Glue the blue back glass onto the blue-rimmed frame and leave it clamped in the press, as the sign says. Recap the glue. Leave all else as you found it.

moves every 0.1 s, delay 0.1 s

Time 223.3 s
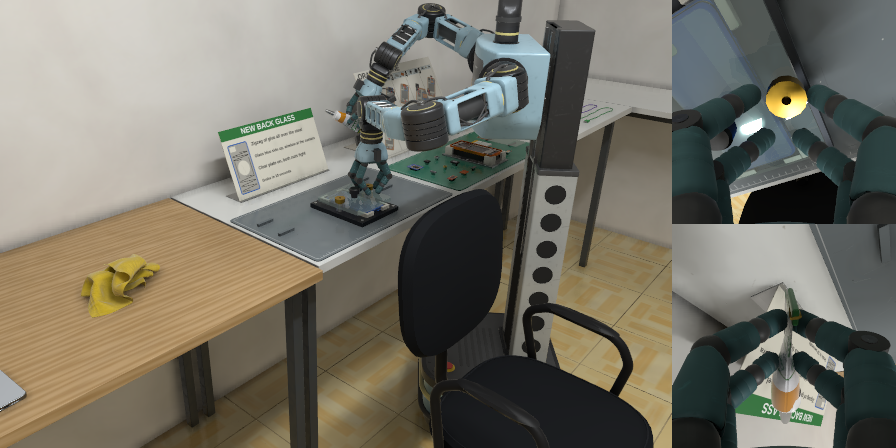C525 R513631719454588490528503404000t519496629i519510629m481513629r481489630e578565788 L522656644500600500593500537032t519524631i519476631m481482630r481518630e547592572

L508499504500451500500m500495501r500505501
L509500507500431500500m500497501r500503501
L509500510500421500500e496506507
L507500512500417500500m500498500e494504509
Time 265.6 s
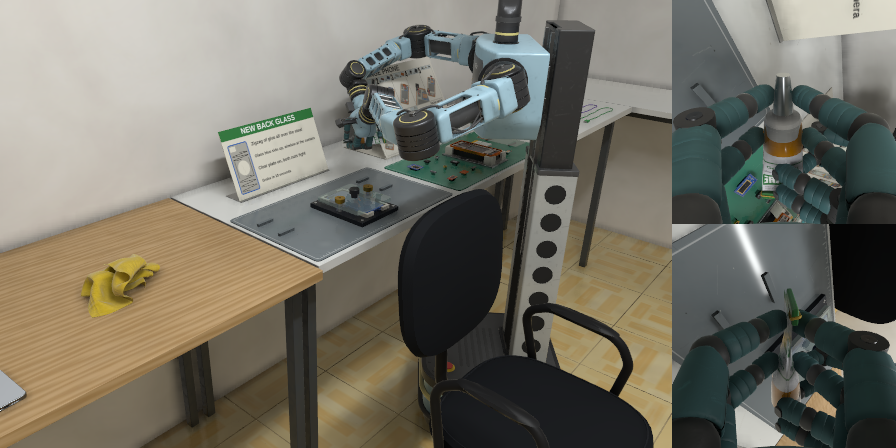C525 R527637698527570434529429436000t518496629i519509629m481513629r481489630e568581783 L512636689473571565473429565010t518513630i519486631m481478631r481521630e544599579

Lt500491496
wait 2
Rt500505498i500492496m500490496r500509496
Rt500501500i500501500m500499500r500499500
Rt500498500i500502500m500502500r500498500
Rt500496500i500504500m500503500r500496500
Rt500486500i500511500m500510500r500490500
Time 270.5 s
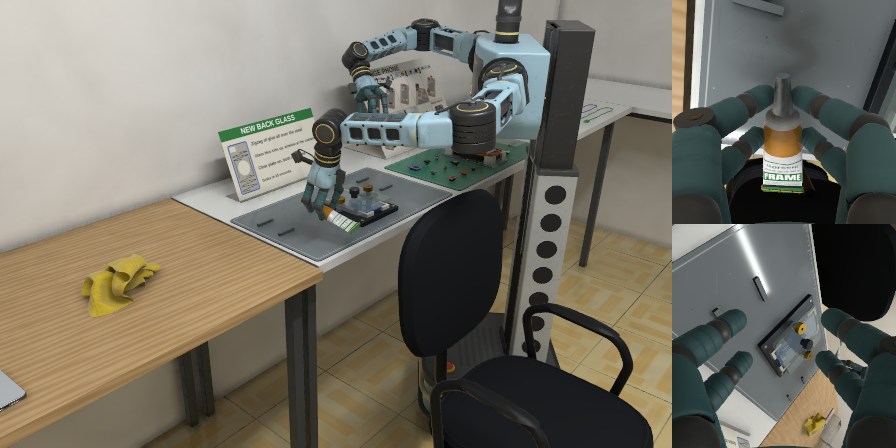C525 R529624704527570434529429436052t518466631i519534631m481534631r481466631e574576787 L489648590488597521553488584010t518512630i519486631m481478631r481520630e568587554

L496531481490512501500
L498536491491511501500t500492497m500516494
L500533496493508500500
L501526499
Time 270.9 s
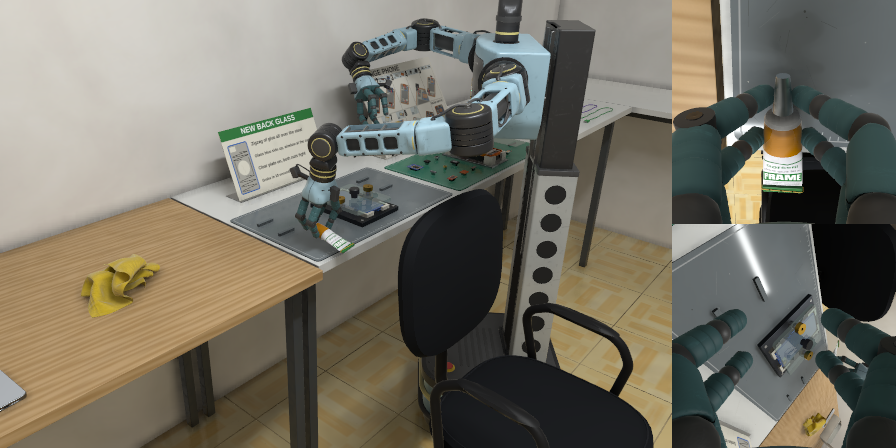C525 R529624704527570434529429436052t518466631i519534631m481534631r481466631e574576787 L487657582489598513564497577010t518512630i519486631m481478631r481520630e566589555

L501517500
hold
hold
hold
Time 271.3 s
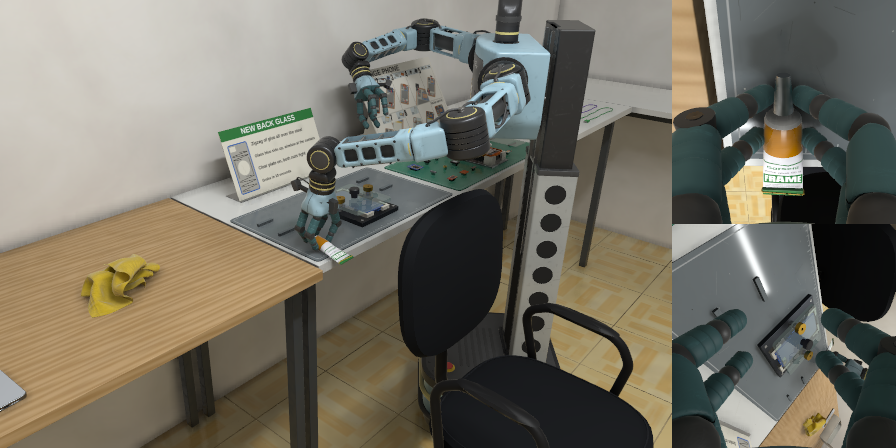C525 R529624704527570434529429436052t518466631i519534631m481534631r481466631e574576787 L487664581489599510567500574010t518512630i519486631m481479630r481520630e565591556

hold
Lt500494498i500512495m500511497r500489497
Lt500498499i500504498m500504499r500496499
Lt500501500i500499500m500499500r500501500
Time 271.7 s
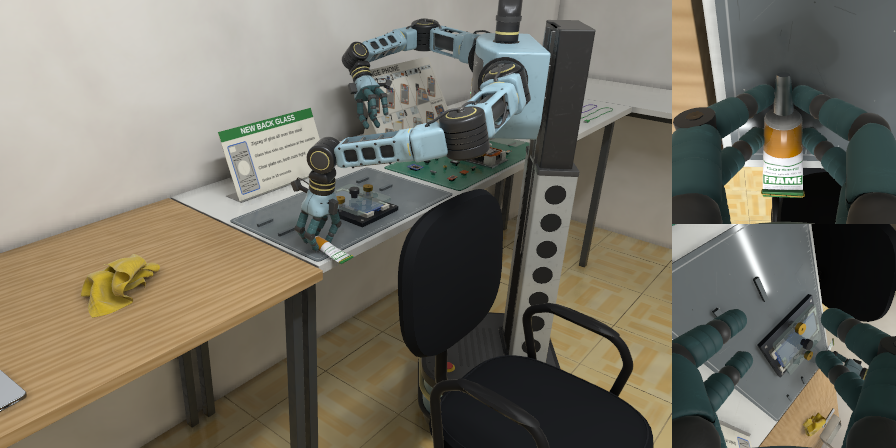C525 R529624704527570434529429436052t518466631i519534631m481534631r481466631e574576787 L487664581489599510567500574010t518513630i519486631m481479630r481521630e565591556

Lt500503500i500497500m500497500r500503500
Lt500505500i500495500m500495500r500505500
Lt500514500i500486500m500489500r500511500
Lt500512500i500488500m500492500r500508500
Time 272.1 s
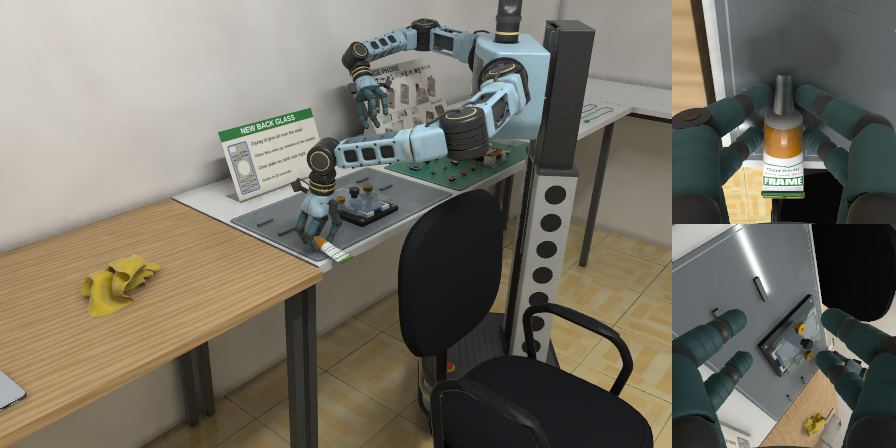C525 R529624704527570434529429436052t518466631i519534631m481534631r481466631e574576787 L487664581489599510567500574017t518516631i519483631m481476630r481524631e565591556

Li500492500m500498500r500502500
Lm500503501r500498500
L501494501
L501488501
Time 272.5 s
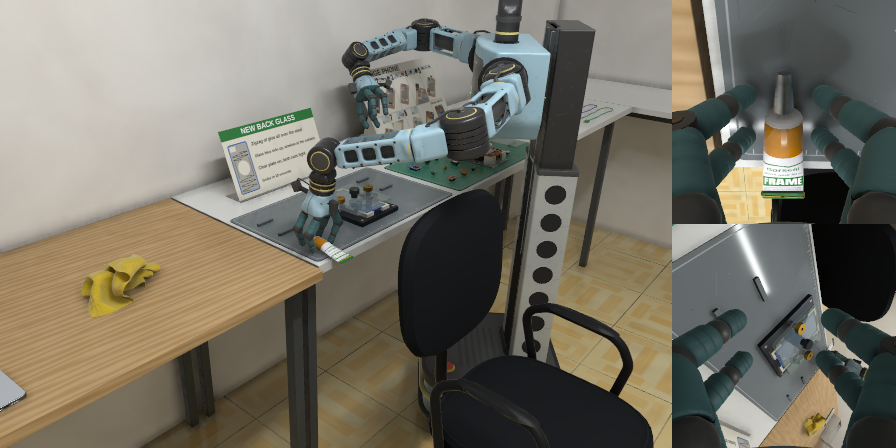C525 R529624704527570434529429436052t518466631i519534631m481534631r481466631e574576787 L487664581489599510567500574039t518528631i519472631m481470630r481530631e565591556

L502477501
L503468500t500501500i500498500m500499500r500501500
L506460500
L510457499500501500500t500503500i500496500m500496500r500503500
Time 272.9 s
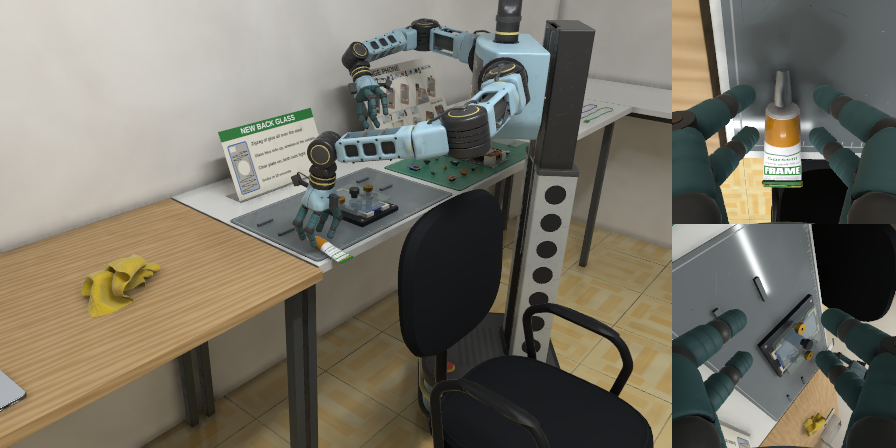C525 R529624704527570434529429436052t518466631i519534631m481534631r481466631e574576787 L487659581489599510567500574040t518528631i519472631m481472631r481528631e566590555

L515456499i500497500
L520456498t500505500i500496500m500495500r500505500
L524456498500500500500
L526456497t500505500i500495500m500495500r500505500
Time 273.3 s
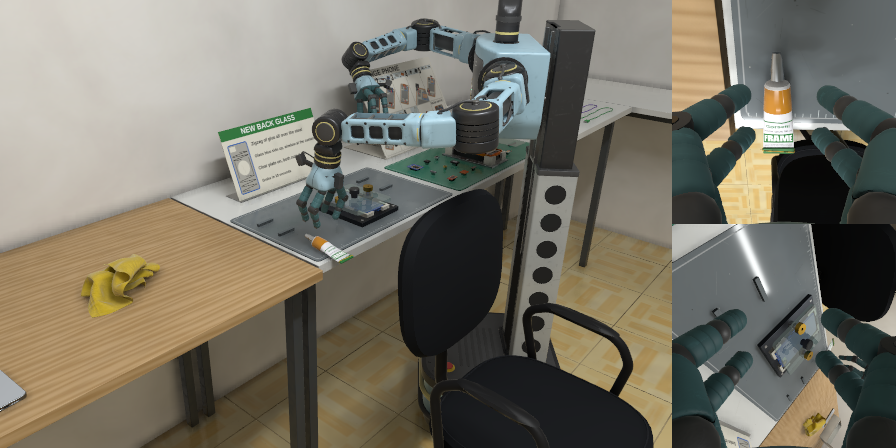C525 R529624704527570434529429436052t518466631i519534631m481534631r481466631e574576787 L491646581489599510568500574047t518532631i519468631m481468631r481531631e570586553

L526457498
L525459498m500497500r500503500
L521466498i500498500
L516475499
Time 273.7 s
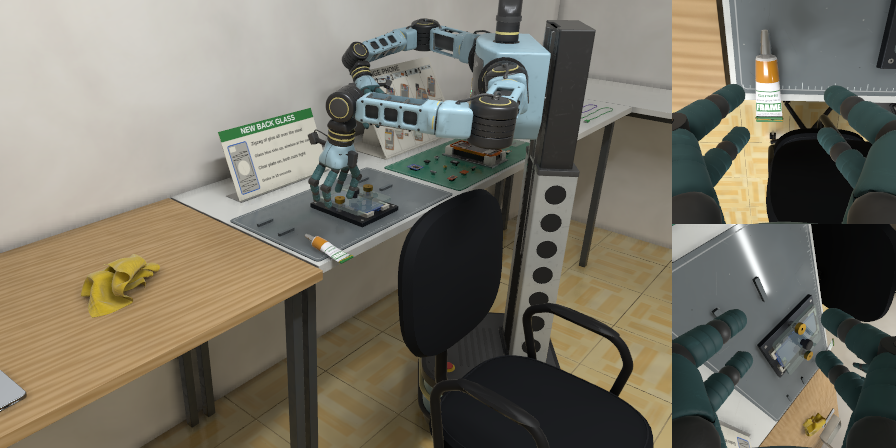C525 R529624704527570434529429436052t518466631i519534631m481534631r481466631e574576787 L498633580488599510568500574056t518536631i519464631m481464631r481536631e577583550

L510485499
L506492500
hold
hold
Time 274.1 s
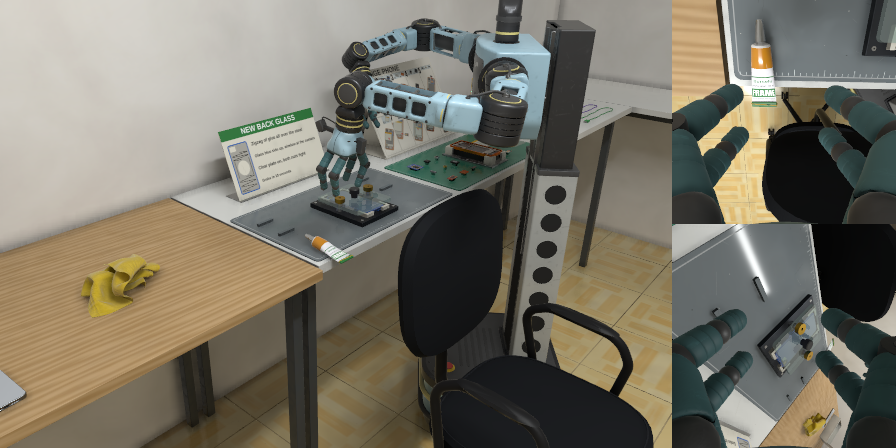C525 R529624704527570434529429436052t518466631i519534631m481534631r481466631e574576787 L502627579489599510568500574057t518536631i519463631m481463631r481537631e580582549

hold
hold
hold
hold
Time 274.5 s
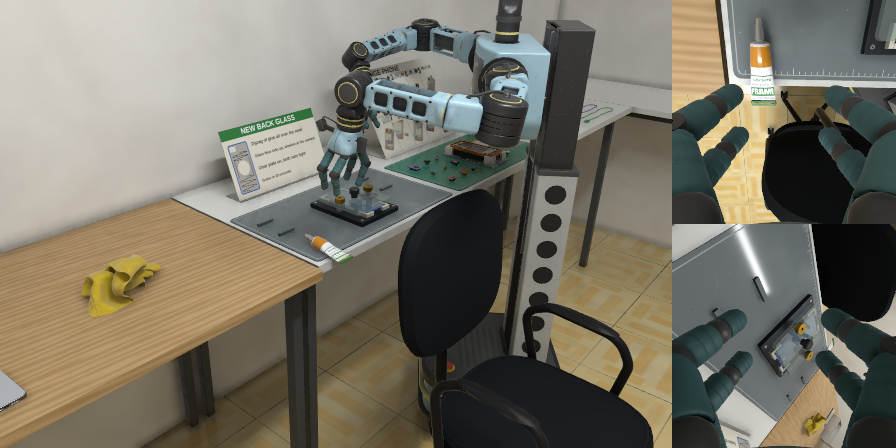C525 R529624704527570434529429436052t518466631i519534631m481534631r481466631e574576787 L502627579489599510568500574057t518536631i519463631m481463631r481537631e580582549

hold
hold
hold
hold
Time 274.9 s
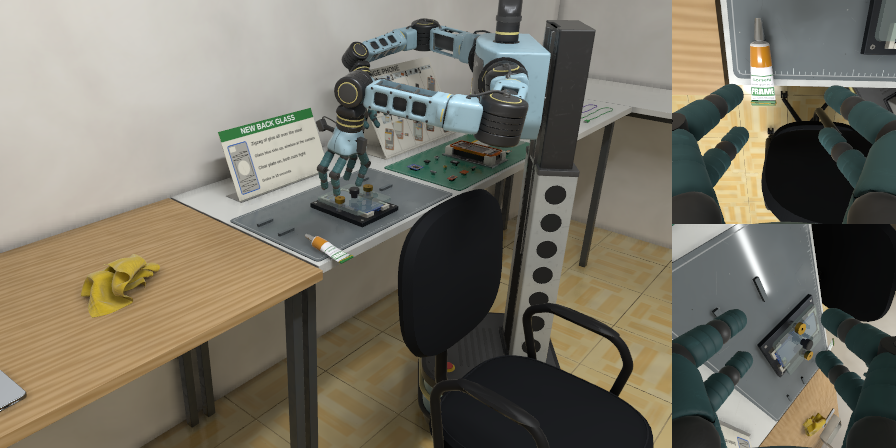C525 R529624704527570434529429436052t518466631i519534631m481534631r481466631e574576787 L502627579489599510568500574057t518536631i519463631m481463631r481537631e580582549

done
